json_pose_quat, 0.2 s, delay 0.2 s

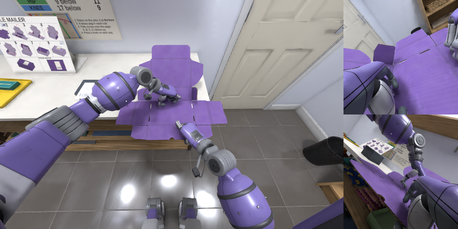R 391 -40 -6, 45 30 -84, 70 46 54, 26, tips 16 19 106, 16 75 107, 6 44 75, -10 40 66. L 545 13 13, -1 0 -100, -31 95 0, 26, tips 16 -19 107, 16 -75 107, 6 -44 74, -10 -40 66. Base. Head 0 56. Camera 160 -1 491, 56 0 -83, 0 -100 0
{"right": {"position": [0.391, -0.040, -0.006], "rotation": [0.133, 0.455, 0.844, 0.250], "gripper": 0.026, "thumb": [0.016, 0.019, 0.106], "index": [0.016, 0.075, 0.107], "middle": [0.006, 0.044, 0.075], "ring": [-0.010, 0.040, 0.066]}, "left": {"position": [0.545, 0.013, 0.013], "rotation": [0.005, 0.158, -0.987, -0.001], "gripper": 0.026, "thumb": [0.016, -0.019, 0.107], "index": [0.016, -0.075, 0.107], "middle": [0.006, -0.044, 0.074], "ring": [-0.010, -0.040, 0.066]}, "base": [0.000, 0.000, 0.000], "head": [0.001, 0.978]}

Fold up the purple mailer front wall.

{"right": {"position": [0.398, -0.039, 0.027], "rotation": [0.128, 0.436, 0.854, 0.252], "thumb": [0.017, 0.018, 0.107], "middle": [0.006, 0.044, 0.074]}, "left": {"position": [0.545, 0.014, -0.015], "rotation": [0.000, 0.161, -0.987, 0.000], "index": [0.016, -0.075, 0.108]}}
